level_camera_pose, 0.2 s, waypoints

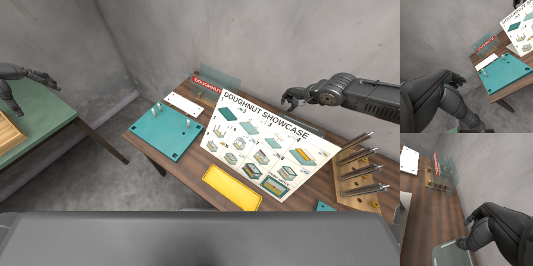R 352 465 414, 1 100 1, -16 -1 99, 19, tips 12 17 105, 12 61 106, 5 36 62, -9 34 55, -18 33 50. L -410 276 270, 0 100 0, -43 0 -91, 81, tips 13 10 103, 18 -89 104, 3 -90 105, -11 -90 102, -24 -88 86. Base. Head 0 58. Camera 668, 0 85 52, 100 0 0
R588616353501600501484499599019t500500500i500500500m500500500r500500500l500500500 L398569318500600500457500409081t500500500i500500500m500500500r500500500l500500500 B500500500 E500500

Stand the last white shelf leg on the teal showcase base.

Rt500499500 L397569318 B482449470
